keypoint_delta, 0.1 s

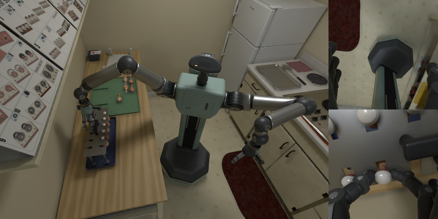R -491 935 757, 0 100 -3, 4 -3 -100, 18, tips 0 -19 144, 23 78 145, 0 17 146, -23 78 145. L 505 975 490, 1 100 0, -97 1 -25, 126, tips 0 76 145, 23 -74 147, 0 -74 147, -23 -74 147. Base. Camera 1106, 1 74 68, 100 -1 0

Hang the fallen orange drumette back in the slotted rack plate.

R500501500501499485500500515t500501500i500501500m500496499r500500500 L500500500 B500500500
